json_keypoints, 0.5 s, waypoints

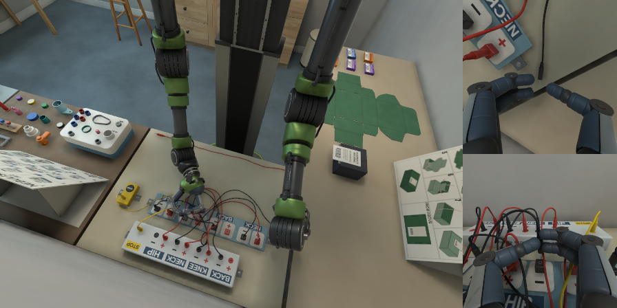R 509 -50 72, 100 8 -3, 8 -99 6, 0, tips 0 -8 126, 12 8 131, -12 9 130. L 459 302 49, 1 0 -100, -78 62 0, 17, tips 0 18 129, 12 -16 131, -12 -16 131. Base. Camera 664 124 810, -52 -10 -85, -28 96 6
{"right": {"points": [389.7, -59.2, 75.2, 508.4, -39.8, 70.9, 510.0, -59.7, 72.2], "thumb": [0.0, -8.3, 125.9], "index": [11.5, 8.1, 130.6], "middle": [-11.5, 9.4, 130.3]}, "left": {"points": [458.8, 301.1, 168.9, 445.1, 313.0, 48.9, 473.7, 290.3, 49.0], "thumb": [0.0, 17.7, 129.5], "index": [11.5, -15.9, 131.0], "middle": [-11.5, -16.1, 130.9]}, "base": [0.0, 0.0, 0.000]}

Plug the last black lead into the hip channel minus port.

{"right": {"points": [389.6, -58.7, 70.5, 508.4, -39.3, 66.3, 510.0, -59.2, 67.5], "thumb": [0.0, 7.7, 113.9], "index": [11.5, -8.8, 118.6], "middle": [-11.5, -6.6, 119.3]}, "left": {"points": [458.6, 300.8, 164.4, 445.1, 313.3, 44.4, 474.4, 289.9, 44.5], "thumb": [0.0, 18.4, 129.8], "index": [11.5, -16.6, 131.3], "middle": [-11.5, -16.8, 131.2]}, "base": [-0.3, 0.1, 0.000]}
